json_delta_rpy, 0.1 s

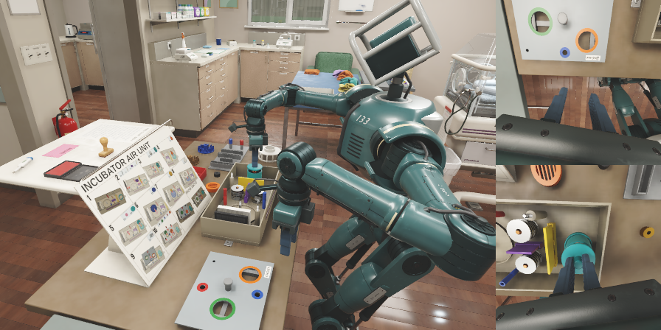R 438 -110 104, -1 0 -100, 11 -99 0, 14. L 327 390 155, 0 -1 -100, -33 -94 1, 37. Base. Camera 377 952 630, 7 -89 -45, -100 -9 2

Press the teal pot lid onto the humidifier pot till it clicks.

{"right": {"position": {"x": 0.0, "y": -0.4, "z": 0.0}, "grip": 0.00}}
